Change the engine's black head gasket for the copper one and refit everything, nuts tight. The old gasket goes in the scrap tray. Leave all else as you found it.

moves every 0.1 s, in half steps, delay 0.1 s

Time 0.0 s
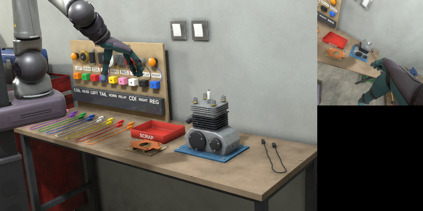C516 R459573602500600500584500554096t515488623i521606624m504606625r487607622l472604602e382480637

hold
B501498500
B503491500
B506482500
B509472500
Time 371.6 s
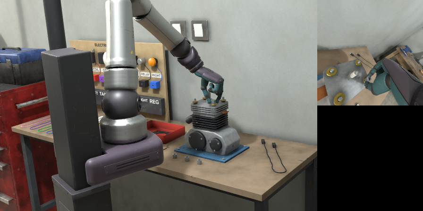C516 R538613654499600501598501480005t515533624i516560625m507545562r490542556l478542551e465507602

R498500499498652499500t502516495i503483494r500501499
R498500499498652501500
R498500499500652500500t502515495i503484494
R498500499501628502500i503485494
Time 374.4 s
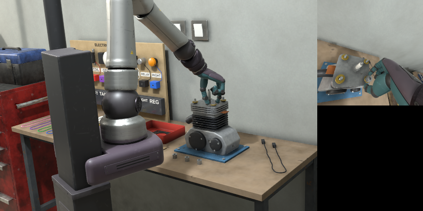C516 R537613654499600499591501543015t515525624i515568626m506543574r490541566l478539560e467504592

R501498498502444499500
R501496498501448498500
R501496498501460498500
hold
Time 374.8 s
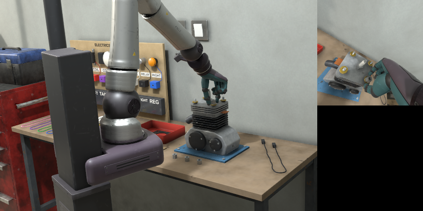C516 R537613654500600499574501567015t515525624i515568626m506543574r490541566l479539560e472504585

hold
Rt500504501i500494500
Rt500509501
Rt500504500i500494500
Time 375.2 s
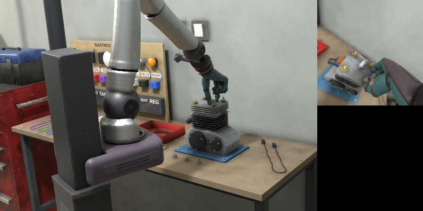C516 R538613654500600500569500572012t515527625i515565626m506543574r490541566l479539560e475504583

Rt500506500i500495500
Rt501507498i501492498m500500499r500500499l500500499
Rt502516495i503484494m500500497r500500497l501500498
R499500496500502500500t502521492i504479491l501500497
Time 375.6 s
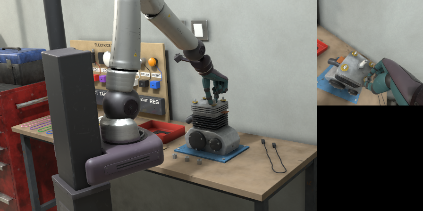C516 R538613654500600500569500572005t515532625i515560626m506543574r490540566l478539559e475504583

R499500496500514500500t502518494i503483493m500500497r500500497
R497498497500530500500t502518493i503482493m500500497r500500497l501500497
R498498499500544500500t502519493m500500497r500500497
R498498499500552500500i503481493m500500497r500500497l501501498
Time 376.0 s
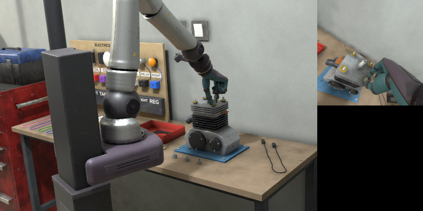C516 R538613654500600500575500566003t515534624i516560625m507544570r490540562l479539556e473504584

R499498498500556500500t503519493i502480492m500500497r500500497l500500498e467504533
R499498496500570500500m500500497l500500498
R501498496499588498500t506518494i504481493m500500497r500501497l500500498
R501498496499606498500i503481493m500500497l500501498
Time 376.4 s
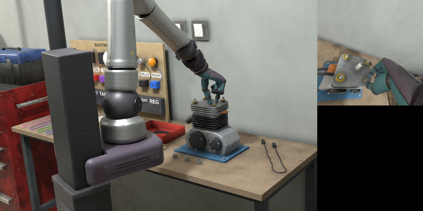C516 R537613654499600500592501539003t512534624i515560625m507544566r490540559l479539553e468504590

R501496496499620496500t506517494i503482493m500501498
R499496496499614498500i502483494m500501498r500501499l500501499
R498496494499582498500t507516495i503484494l500501499
R497498495r499501499
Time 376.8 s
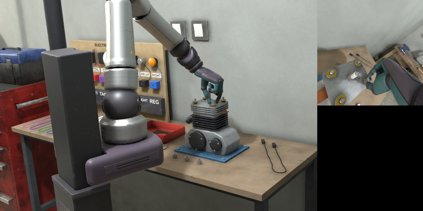C516 R538613654500600500598500479004t511533624i517559625m507545563r490541557l479540551e464507602

Rt509516495r499501499l500501500
Rl500501500
Rt510516495i501485495r500501499
hold
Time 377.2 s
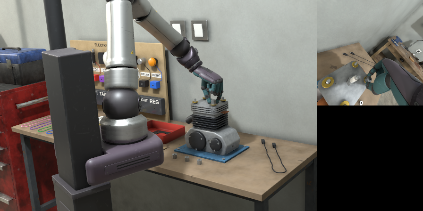C516 R538613654500600500594500467004t512533624i517559625m507545563r490542556l478542551e464509606

hold
Rt509515496i501486495
Rt509514496i501487495
Rt509513496i501488496
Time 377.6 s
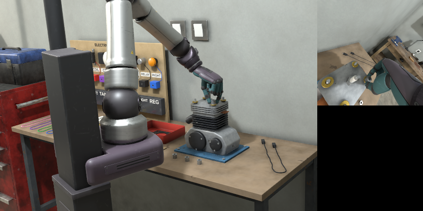C516 R538613654500600500594500467004t513533624i516560626m507545563r490543556l478542551e464509606

Rt508511497i501489497
R499498498500502500500
R499498498500514500500
R499498498500530500500t505510497i501490497
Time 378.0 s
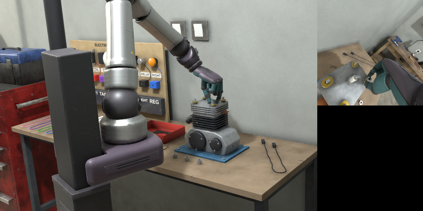C516 R538613654500600500594500466005t515533624i515560626m507545563r490543556l478542551e464509606

R499498498500532500500t504508498i501492497
Rt504507499i501493498m500500501r500500501
Rt504506499i501494498m500500502l501499501
Rt504509497i501491497
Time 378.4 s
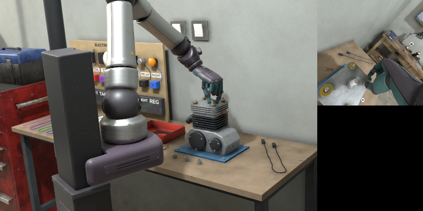C516 R538613654500600500588500453005t514532625i516561626m507545563r490543556l478542551e464510609

Rt505508497i501492497
hold
Rt505512497i502488497
Rt505519494i503482494
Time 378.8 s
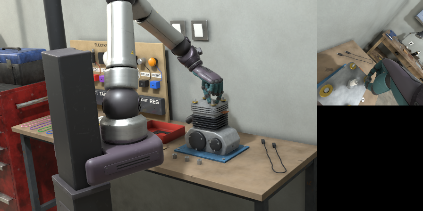C516 R538613654500600500588500453005t515532624i516561625m507545564r490543557l479541552e464510610

Rt506526490i505474489
Rt506524491i504477490m500500499l500501500
Rt506520493i504480492r500500499
Rt506518494i503483494l500501499
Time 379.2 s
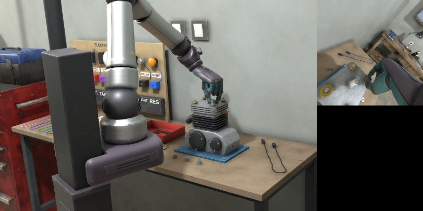C516 R538613654500600500588500453004t514533624i515560625m507545564r490543557l478541552e464510610

R497498497501512502500t506516495i503485495
R499498498500532500500t505515495i501486495m500500499
R499498498500542500500t504513496i501487495
R499498498500534500500
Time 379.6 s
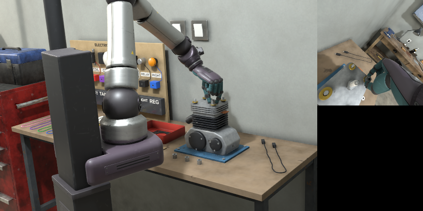C516 R538613654500600500584500446005t515533624i516560626m507545563r490543556l478542551e464511611

Rt506512496i501488496
Rt508514496i502486496
Rt508516495i502485495
R497498497t508517495i502484495
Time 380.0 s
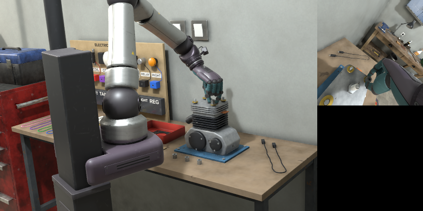C516 R538613654500600500577500437005t513533624i516560626m507545563r490543556l478542551e465513614

Rt508516495i502485495
Rt508514496i502486495
Rt507513496i501487495
Rt506510497i501490496
